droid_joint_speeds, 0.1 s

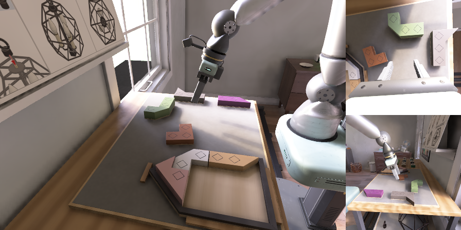R joints 24 2 40 122 -2 37 18, 463 123 95, 32 9 -94, 1 -100 -9, 57. Torso joints 345. Base. Camera 394 724 392, 21 -83 -53, -97 -23 -2

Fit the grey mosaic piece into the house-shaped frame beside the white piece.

[0.25, 0.08, -0.32, -0.02, -0.13, -0.05, -0.45, 0.48, 0.000, 0.000, 0.000, 0.00]
